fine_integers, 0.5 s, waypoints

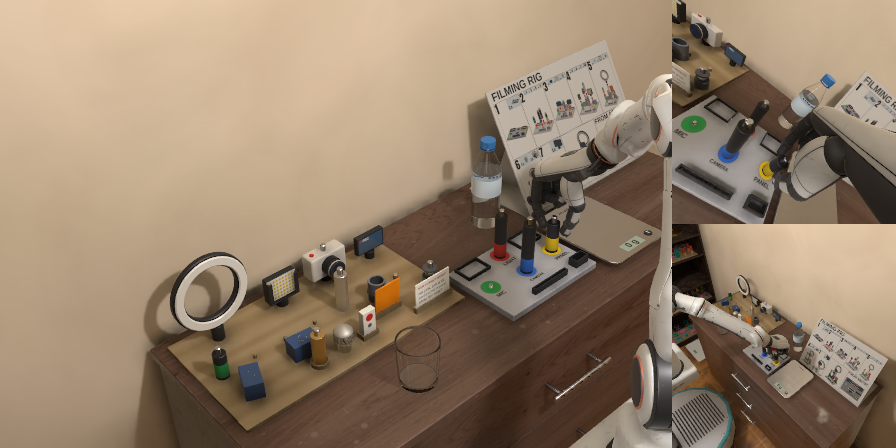R 555 -356 884, -1 0 -100, 100 1 -1, 14, tips 17 42 176, 27 91 178, 10 63 98, -14 59 88, -31 57 79. Base. Camera -320 829 1862, 67 -49 -55, -62 -78 -7
55505,-35623,88364,-22100,-22251,83,1352,1722,4194,17648,2739,9077,17819,966,6275,9829,-1378,5892,8802,-3096,5738,7917,0,0,0

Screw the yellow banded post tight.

55527,-35638,88395,-22123,-22254,112,0,1030,5867,17511,3496,7449,17574,965,6267,9751,-1390,5897,8771,-3042,5788,7872,-1,-3,0
